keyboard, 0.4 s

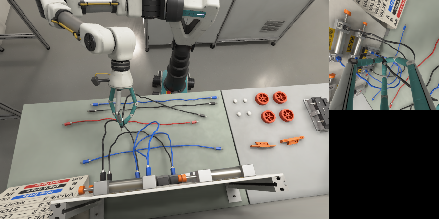R -122 653 208, -4 76 -65, 6 65 76, 8, tips 0 -12 196, 8 5 198, -8 5 198. Base. Camera 904, 6 93 37, 100 -6 0

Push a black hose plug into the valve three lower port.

> d28 f63 s62 k8 q9 z50 thumb 0 -1 1 middle 1 0 -1
